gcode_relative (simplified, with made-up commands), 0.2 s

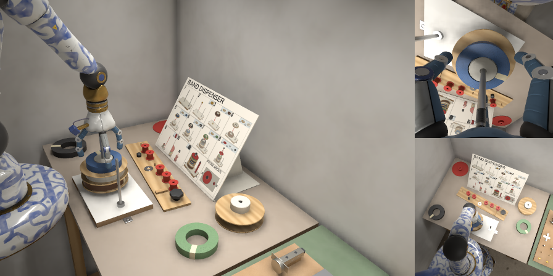R 355 70 124, 0 -2 -100, 9 100 -2, 122, tips 0 -69 147, 59 34 147, -60 34 147. Base. Camera 100 -883 676, 50 74 -46, 84 -54 4

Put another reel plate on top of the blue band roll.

G91 G1 X0.1 Y0.1 Z8.8 A0.0 B0.0 C0.0 S122.6
